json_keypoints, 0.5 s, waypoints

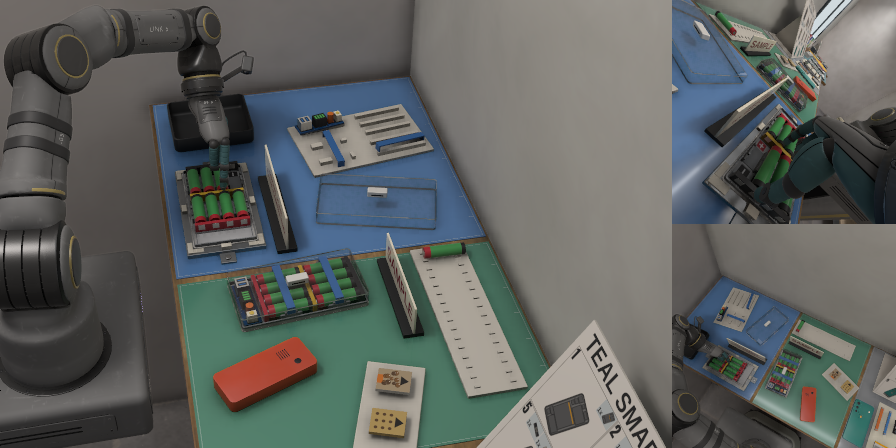R 321 312 43, 0 -5 -100, -1 -100 5, 45, tips 13 0 105, 12 78 105, 6 36 62. Base. Camera 223 -973 1043, 16 74 -66, 98 -21 1
{"arm": {"points": [321.4, 318.2, 163.3, 321.3, 344.7, 41.8, 320.9, 279.8, 45.1], "thumb": [13.0, -0.3, 104.5], "index": [12.3, 78.5, 105.4], "middle": [5.6, 36.0, 61.7]}, "base": [0.0, 0.0, 0.000]}

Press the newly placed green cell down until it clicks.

{"arm": {"points": [319.1, 313.0, 167.9, 319.4, 337.3, 47.9, 319.5, 288.3, 48.0], "thumb": [13.0, 10.4, 104.6], "index": [13.0, 66.2, 105.5], "middle": [5.6, 37.1, 61.7]}}
